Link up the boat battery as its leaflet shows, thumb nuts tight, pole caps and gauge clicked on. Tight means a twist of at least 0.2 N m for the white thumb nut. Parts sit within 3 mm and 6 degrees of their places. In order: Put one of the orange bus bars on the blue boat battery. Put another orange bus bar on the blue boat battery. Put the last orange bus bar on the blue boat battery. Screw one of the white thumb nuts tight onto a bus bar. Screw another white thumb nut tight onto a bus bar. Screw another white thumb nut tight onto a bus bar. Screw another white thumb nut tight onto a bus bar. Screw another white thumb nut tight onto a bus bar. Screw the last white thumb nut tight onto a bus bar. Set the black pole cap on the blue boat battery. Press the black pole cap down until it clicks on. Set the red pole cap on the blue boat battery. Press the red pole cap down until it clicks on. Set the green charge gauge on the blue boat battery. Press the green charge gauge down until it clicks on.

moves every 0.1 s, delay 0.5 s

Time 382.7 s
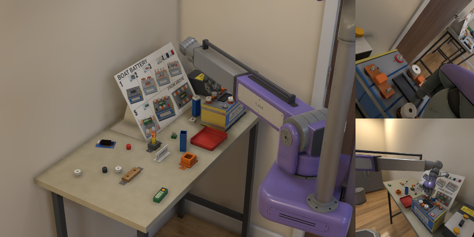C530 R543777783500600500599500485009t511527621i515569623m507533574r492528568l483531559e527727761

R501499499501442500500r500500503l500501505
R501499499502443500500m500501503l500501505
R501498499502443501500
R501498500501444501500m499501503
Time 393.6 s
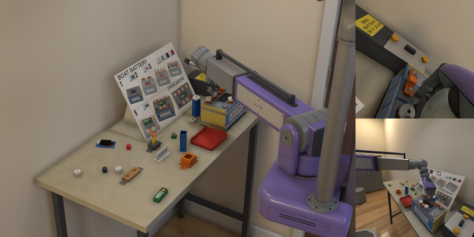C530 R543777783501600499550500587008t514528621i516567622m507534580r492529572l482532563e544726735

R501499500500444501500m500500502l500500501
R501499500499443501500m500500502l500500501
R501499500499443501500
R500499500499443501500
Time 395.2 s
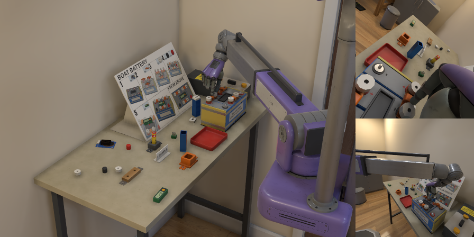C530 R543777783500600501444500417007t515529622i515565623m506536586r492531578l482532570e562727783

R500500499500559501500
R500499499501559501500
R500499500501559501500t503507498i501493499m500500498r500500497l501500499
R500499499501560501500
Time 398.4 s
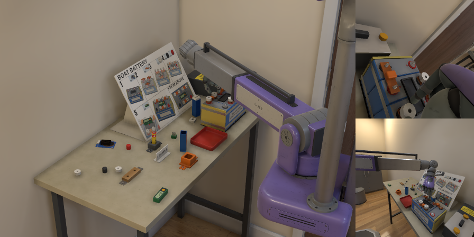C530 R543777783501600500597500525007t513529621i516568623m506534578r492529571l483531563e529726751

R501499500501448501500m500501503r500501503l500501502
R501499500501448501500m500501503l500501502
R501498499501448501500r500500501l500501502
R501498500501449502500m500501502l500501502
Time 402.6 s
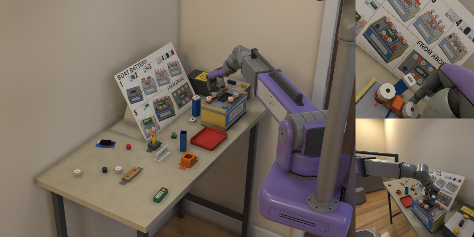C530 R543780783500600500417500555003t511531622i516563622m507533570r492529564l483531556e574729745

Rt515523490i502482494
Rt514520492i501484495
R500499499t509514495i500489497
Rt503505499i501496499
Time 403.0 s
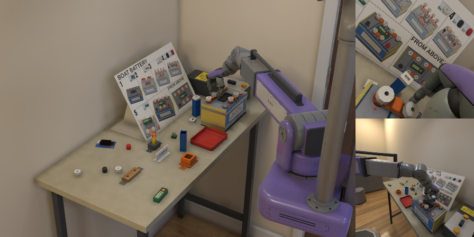C530 R543779783500600500423500564002t511531622i516563622m507533570r492529564l483531556e573729743

Rt499500500i501500500r500500501
Rr500500501
Rt501500500i500501500r500500499
Rt502499500r500500499
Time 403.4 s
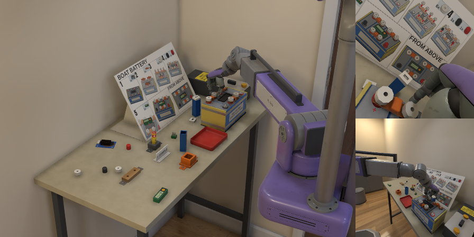C530 R543780783500600500423500564003t512531622i517564622m507533570r492529564l483531556e573729743

Rt502497500i500502501
Rt503493500i499507501m500500505r500500503l500499503
Rt503494500m500502509r499499505l499500505
Rt503498500i498503500m500502509r499501509l499501510
Rm500503509r499502507l500501509
Ri499499500m500502507r500502505l500500503
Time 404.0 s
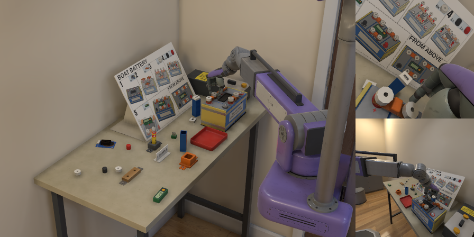C530 R543779783500600500424500565006t511528622i518566623m507533570r493529565l483531556e573729743

R500498499m499502506r500501503l500500504
R500494499r500501503
R500489499m500500502l500501505
R500487500l500501502
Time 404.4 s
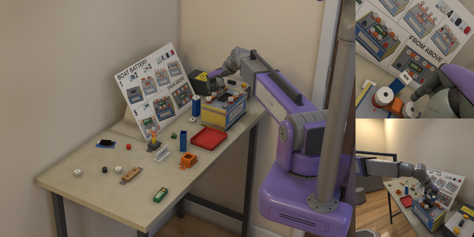C530 R543779783500600500424500565015t514523622i516572623m507534579r492529572l482531564e573729743

R500487500m500500501l500501502
R500492499
R500497499
hold
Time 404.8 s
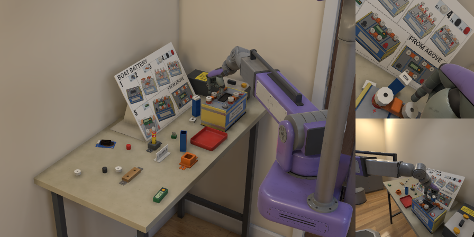C530 R543778783500600500424500565015t515524622i516571623m506536586r492531577l482531568e573727743

hold
R495490495
R488482489
R476484480500499500500
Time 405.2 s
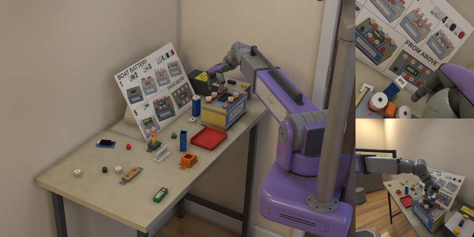C530 R543774783500600500424500565015t515524622i516571623m506536587r492532578l482532570e573724743

R465491471500497500500
R457499465500495500500
R454505462500493500500
R452508461500492500500
R453510461500492500500
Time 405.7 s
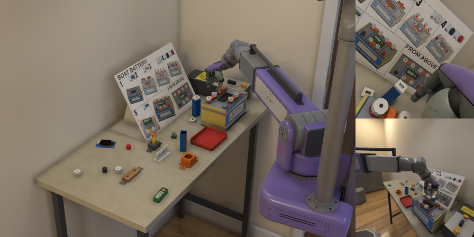C530 R539769780500600500424500565015t515524622i516571623m506536587r492532578l482532570e569720739

R453511461500492501500
R454512462500491501500
R453512461499490500500
R454511462499489500500
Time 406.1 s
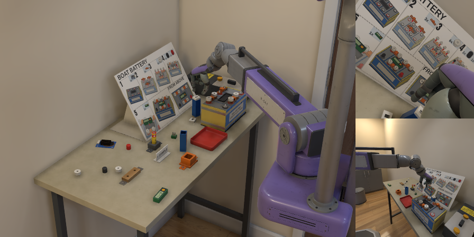C530 R520770764500600500419500558015t515524622i516571623m506536587r492532578l482532570e553721727

R454511462500489501500
R453511462500489501500
R453511462499489501500
R454511462499489501500
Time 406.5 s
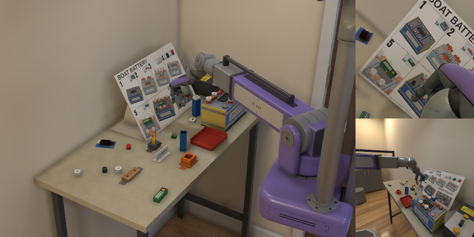C530 R499775748501600501412500547015t515524622i516571623m506536587r492532578l482532570e537725715

R453511461500489501500
R454511462500489501500
R454511463499490500500
R454511463499490500500
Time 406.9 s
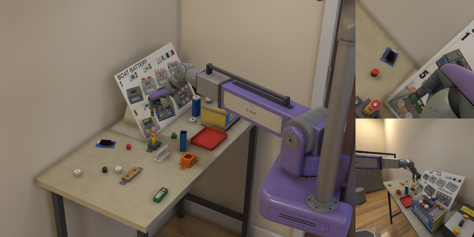C530 R479780731501600501405501532015t515524622i516571623m506536587r492532578l482532570e521729706

R454511462500491501500
R454511462500491501500
R453511462500492501500
R454511463499493501500
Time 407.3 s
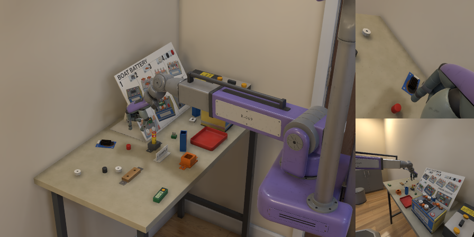C530 R458785714501600501401501516015t515524622i516571623m506536587r492532578l482532570e503734697

R459510467499494501500
R465508471500495501500
R473505478
R480504484500499501500
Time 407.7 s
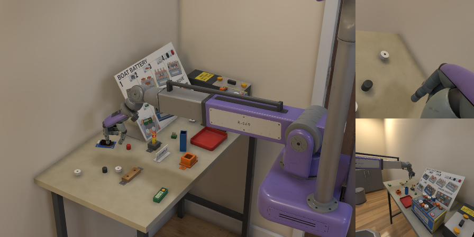C530 R437791698501600501400501502015t515524622i516571623m506536587r492532578l482532570e484738686

R487502489
R493501494
R497500497499500500500
R500499499
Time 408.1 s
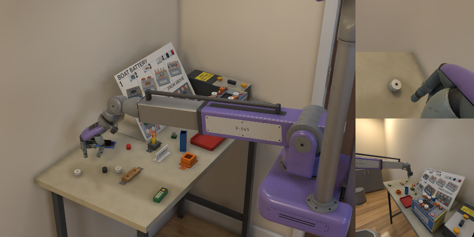C530 R420795684501600501400501494015t515524622i516571623m506536587r492532578l482532570e469742678

hold
hold
hold
hold
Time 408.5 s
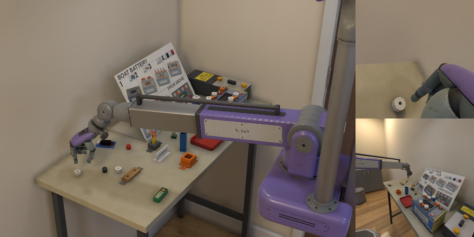C530 R414797679500600501400500493015t515524622i516571623m506536587r492532578l482532570e465743675

R502498501
hold
R502499501
hold
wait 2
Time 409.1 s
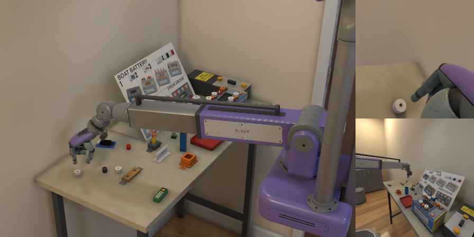C530 R414797679500600500400500493015t515524622i516571623m506536587r492532578l482532570e465743676

R496501498500506501500
R491505495500512501500
R490511495500513500500
R492515496501510500500
R496515497501506500500
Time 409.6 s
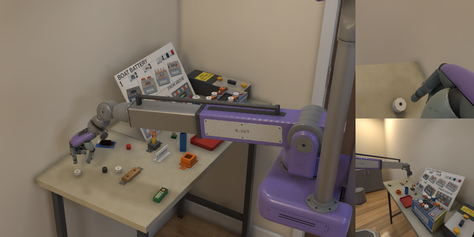C530 R414797679500600500400500493015t515524622i516571623m506536587r492532578l482532570e465743676

R500513499
R501509501
R501505501
R501502501
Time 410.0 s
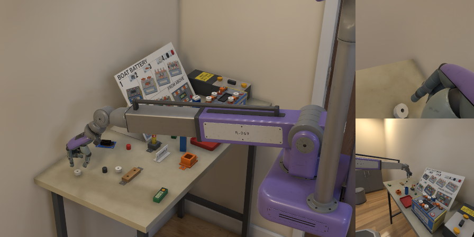C530 R410802678500600500400500510015t515524622i516571623m506536587r492532578l482532570e462748670

hold
hold
R502498500t500504500i500493499
Rt500505500i500492499
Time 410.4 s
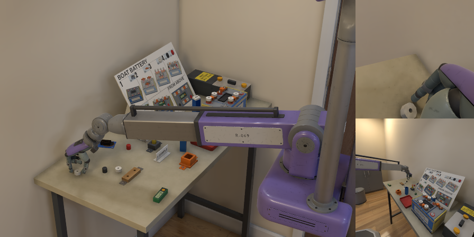C530 R410806677500600501401500512015t515524622i516571623m506536587r492532578l482532570e461752669

Rt500505500
Rt500504500i500498500
Rt501502499i500502500
Rt501506498i501496499m500499498r500499498l501500499
Rt501511497i501489498m500498496r500499496l501499496
